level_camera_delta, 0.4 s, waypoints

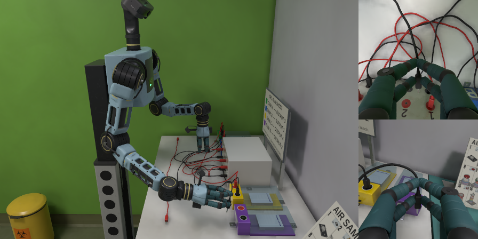R 162 619 850, 98 20 0, 5 -25 -97, 0, tips 19 -3 130, 19 6 131, -19 10 130, -19 -12 130. L 108 651 1320, 1 100 -3, -5 3 100, 0, tips 18 3 130, 19 -7 131, -19 -11 130, -19 11 130. Base. Camera 763, -1 34 94, 100 2 0

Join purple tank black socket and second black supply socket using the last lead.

R550512496523506480500t500532475i500456459m500456462r500543464 L537558480504513498500t500469476i500544459m500543462r500458464 B500500500
